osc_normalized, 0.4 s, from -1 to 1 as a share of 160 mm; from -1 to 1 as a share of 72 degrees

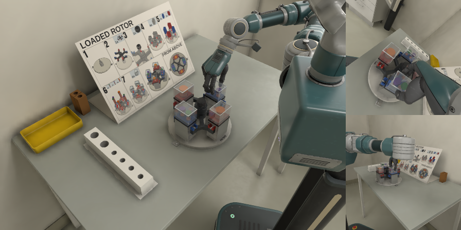R 296 -268 922, 0 0 -100, 51 86 0, 40, tips 16 18 124, 23 73 125, 6 73 125, -10 43 56, -22 42 51. Base. Camera 263 551 1583, 17 -69 -71, -97 -23 -1

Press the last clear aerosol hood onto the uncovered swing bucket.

[-0.010, -0.003, -0.079, 0.000, 0.000, 0.000, 0.49, -0.001, 0.015, -0.001, 0.000, -0.007, -0.001, -0.001, -0.007, 0.000, 0.000, 0.000, 0.000, 0.000, 0.000, 0.000, 0.000, 0.000, 0.000]
